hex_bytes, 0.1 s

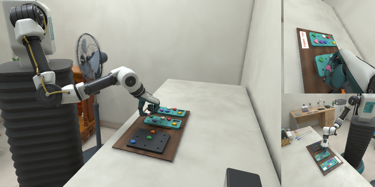R 39 406 837, 1 100 0, 91 0 42, 7, tips 18 31 106, 18 62 108, 6 45 63, -10 42 56, -22 42 50. Base. Camera 452, 0 33 94, 100 0 0

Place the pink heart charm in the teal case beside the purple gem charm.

7FE7FE8158007FD7F0FFF800800800800800800800800800800800800800800800800800800
